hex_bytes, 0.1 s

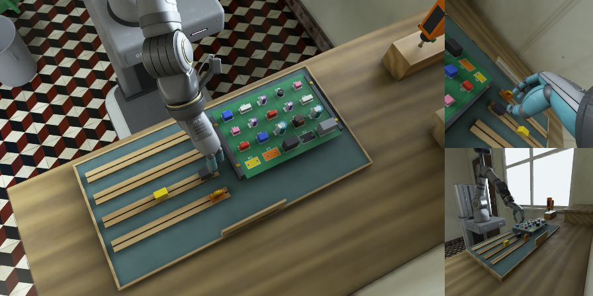R -22 676 267, 0 100 0, 45 0 -89, 22, tips 13 22 104, 20 57 105, 5 56 105. Base. Camera 796, 0 92 38, 100 -1 0

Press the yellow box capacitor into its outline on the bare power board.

70180C845800800800BB7800800800800800800800800800800800800
